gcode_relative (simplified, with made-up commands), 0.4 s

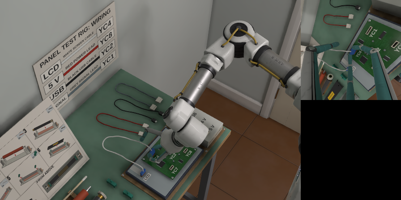R 537 -51 71, 52 -9 -85, -83 15 -53, 43, tips 0 -51 199, 15 2 201, -16 6 202. Base. Camera 142 731 1437, 29 -56 -78, -89 -46 0

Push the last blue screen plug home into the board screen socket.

G91 G1 X-2.6 Y0.6 Z0.0 A-1.0 B-5.4 C0.6 S27.5
